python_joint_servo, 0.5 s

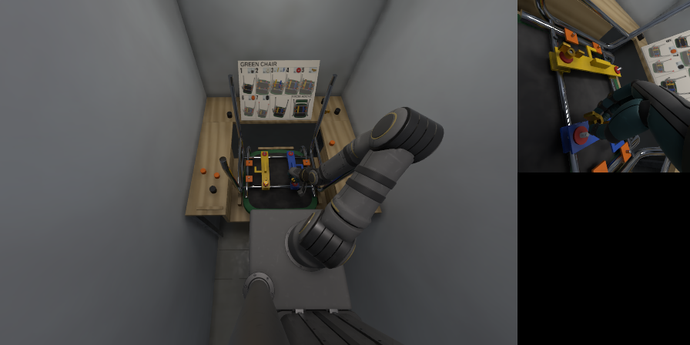R joints 40 42 21 139 -36 -24 -30, 366 -11 159, 3 -11 -99, 79 61 -5, 11, tips 13 27 105, 20 50 105, 5 50 106. Torso joints 580. Base. Head 0 62. Camera 4 158 913, 47 0 -88, 0 -100 0
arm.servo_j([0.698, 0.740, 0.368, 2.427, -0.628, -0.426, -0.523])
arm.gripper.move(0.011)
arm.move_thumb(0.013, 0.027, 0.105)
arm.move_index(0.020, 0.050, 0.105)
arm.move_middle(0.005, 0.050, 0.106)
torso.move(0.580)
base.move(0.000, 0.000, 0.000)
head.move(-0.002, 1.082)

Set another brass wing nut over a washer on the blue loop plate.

arm.servo_j([0.709, 0.800, 0.322, 2.397, -0.604, -0.466, -0.528])
arm.gripper.move(0.000)
arm.move_thumb(0.012, 0.041, 0.100)
arm.move_index(0.019, 0.043, 0.103)
arm.move_middle(0.005, 0.041, 0.102)
